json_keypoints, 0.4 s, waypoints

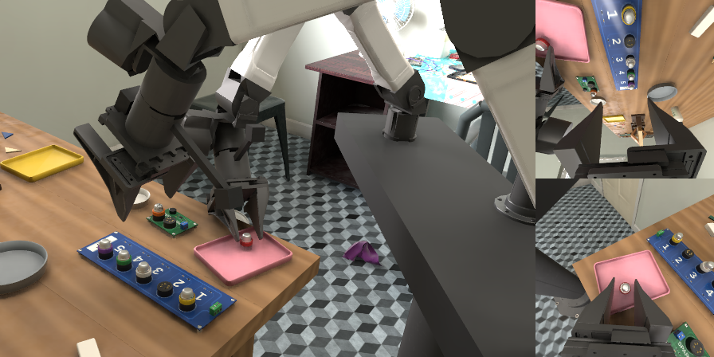R 382 9 810, -16 70 -69, 98 22 0, 33. L 518 77 898, 39 -34 -86, 64 77 -1, 75. Camera 427 623 1212, -10 -89 -45, -99 7 8
{"right": {"points": [401.1, -75.3, 892.9, 356.6, 3.4, 809.7, 408.1, 15.0, 809.9]}, "left": {"points": [471.3, 118.3, 1001.2, 548.2, 113.7, 897.7, 487.1, 40.9, 899.1]}}

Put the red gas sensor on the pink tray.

{"right": {"points": [400.2, -90.2, 941.8, 354.6, -11.9, 858.8, 406.0, 0.1, 858.6]}, "left": {"points": [471.0, 118.3, 1001.1, 548.1, 113.7, 897.7, 487.1, 40.9, 899.1]}}
